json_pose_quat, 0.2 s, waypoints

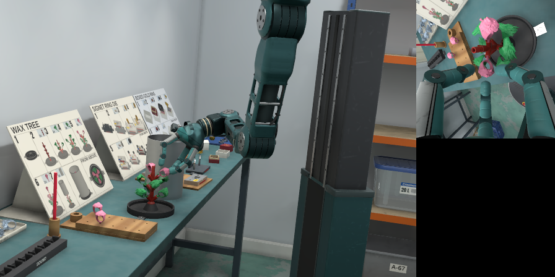R 283 -304 147, 56 22 -80, -82 0 -58, 32, tips 0 -29 152, 23 14 152, -15 9 153. Base. Camera 567 1388 570, -22 -96 -19, -97 21 8
{"arm": {"position": [0.283, -0.304, 0.147], "rotation": [0.288, -0.692, 0.648, -0.138], "gripper": 0.032, "thumb": [0.000, -0.029, 0.152], "index": [0.023, 0.014, 0.152], "middle": [-0.015, 0.009, 0.153]}, "base": [0.000, 0.000, 0.000]}

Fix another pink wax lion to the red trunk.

{"arm": {"position": [0.276, -0.309, 0.163], "rotation": [0.287, -0.698, 0.641, -0.139], "index": [0.024, 0.014, 0.152]}}
